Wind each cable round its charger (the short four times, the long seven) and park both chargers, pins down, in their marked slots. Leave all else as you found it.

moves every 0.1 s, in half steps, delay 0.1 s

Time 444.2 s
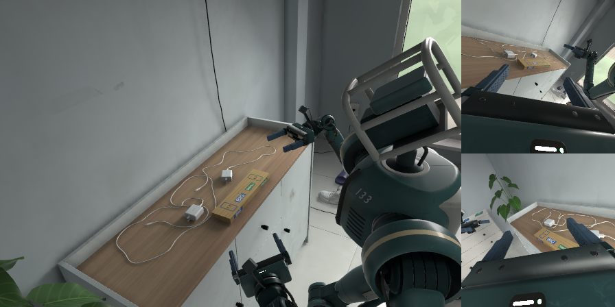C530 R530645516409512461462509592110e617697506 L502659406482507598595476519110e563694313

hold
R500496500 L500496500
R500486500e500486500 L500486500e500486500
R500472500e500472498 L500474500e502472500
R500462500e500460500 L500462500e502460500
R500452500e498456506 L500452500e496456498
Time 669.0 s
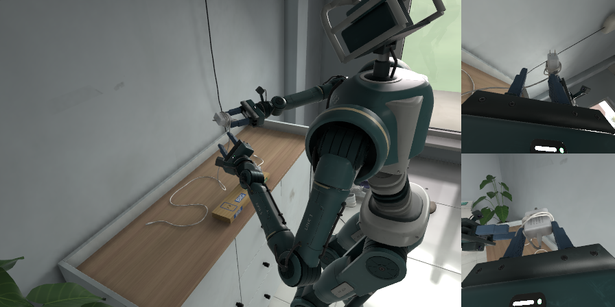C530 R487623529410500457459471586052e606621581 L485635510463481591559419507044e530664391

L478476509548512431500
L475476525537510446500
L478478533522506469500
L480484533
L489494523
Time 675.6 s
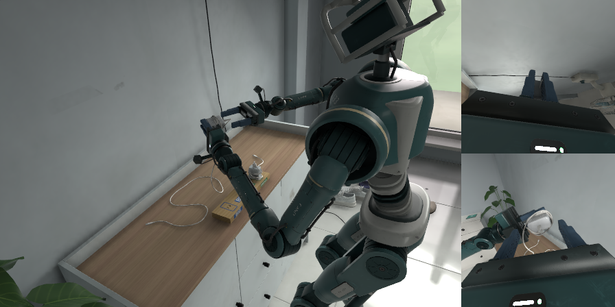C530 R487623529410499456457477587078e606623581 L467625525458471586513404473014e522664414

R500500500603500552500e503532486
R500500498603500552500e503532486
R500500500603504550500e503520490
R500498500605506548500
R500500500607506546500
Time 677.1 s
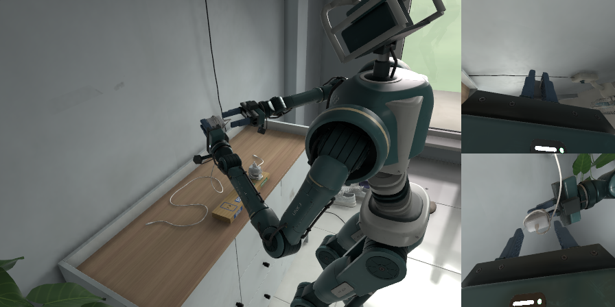C530 R487623529410499457542522412062e606622581 L467625525458471586513404473014e522664414

R500500500
hold
hold
R500500500498500498494
L506498502
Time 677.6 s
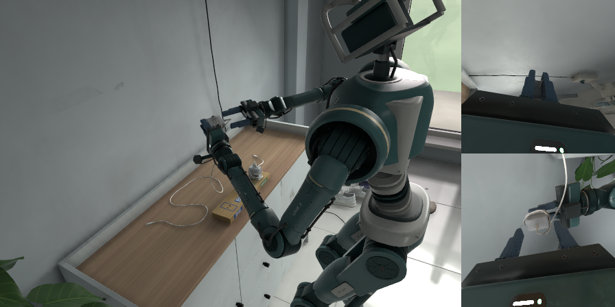C530 R487623529410500457541530414062e606622581 L467625525458471586513404473014e522664414

L510498501
L510498503
L510498503
L510498503
L510498503
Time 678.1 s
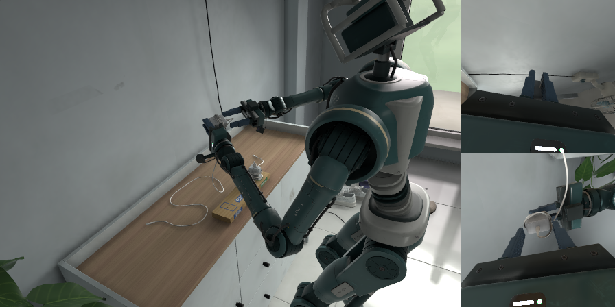C530 R487623529410500457541529413056e606622581 L469624526458471586513404474014e524665415

L510500505
L510500505
L510500505
L512500505
L512500505
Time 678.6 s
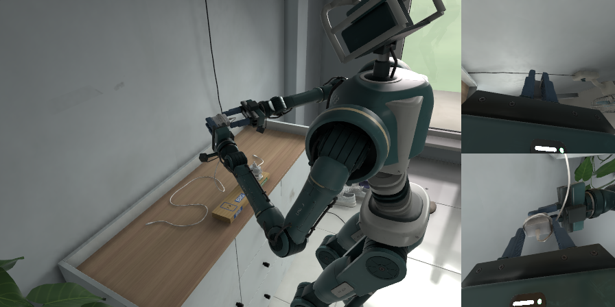C530 R487623529410500457541529413056e606622581 L472624527458470586513404473014e526666417

L510500505
L510500505
hold
hold
R500500500500500500490
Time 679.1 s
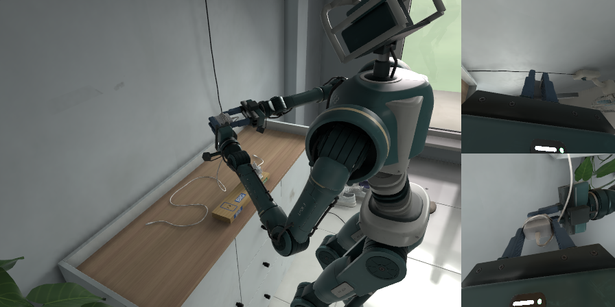C530 R487623529410500457541529413056e606622581 L474624529458470586513404473014e529667418

R500500500500500500490
R500500502500500500460
R500500500500500500490
R500500500500500500490
R498500500500500500490
